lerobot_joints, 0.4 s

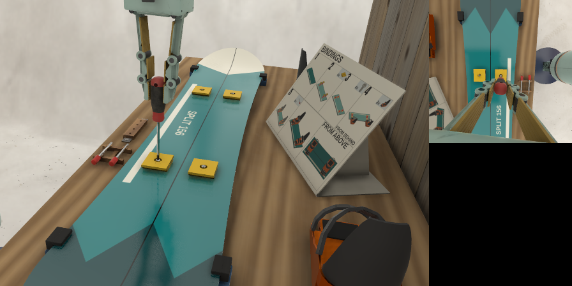R joints 90 18 115 -2 47 100, 26 -617 189, -2 0 -100, 15 99 -1, 31. Torso joints 20. Base. Camera -765 -834 483, 88 10 -46, 14 -99 7
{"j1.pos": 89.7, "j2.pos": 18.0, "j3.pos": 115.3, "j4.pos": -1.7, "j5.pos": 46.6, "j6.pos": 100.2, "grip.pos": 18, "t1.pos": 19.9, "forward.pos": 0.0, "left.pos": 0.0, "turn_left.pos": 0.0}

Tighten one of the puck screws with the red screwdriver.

{"j1.pos": 89.8, "j2.pos": 18.5, "j3.pos": 115.1, "j4.pos": -1.6, "j5.pos": 46.6, "j6.pos": 137.7, "grip.pos": 13, "t1.pos": 19.7, "forward.pos": 0.0, "left.pos": -0.1, "turn_left.pos": 0.0}
